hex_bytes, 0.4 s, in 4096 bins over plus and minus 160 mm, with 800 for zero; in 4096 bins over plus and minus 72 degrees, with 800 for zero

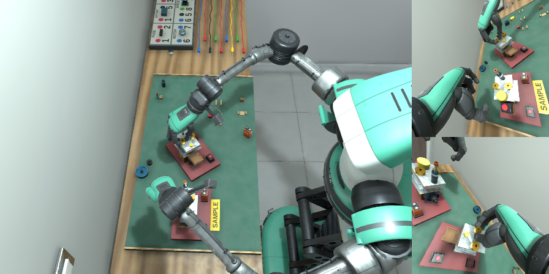R -83 1010 685, 0 100 0, -92 0 -40, 11, tips 14 33 124, 23 59 125, 6 59 125, -10 41 57, -22 40 53. L -109 974 449, 0 100 0, 48 0 -88, 38, tips 15 -10 114, 15 -83 115, 6 -43 74, -10 -41 66, -22 -39 60. Base. Camera 1157, 0 82 57, 100 0 0

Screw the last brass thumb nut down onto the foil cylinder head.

7FC7F9803808809D1EFFF8008008008008008008008008007F48097FB7FC80B7E98008008008008008009AE800800800800800800800800800800800800800800800800800800
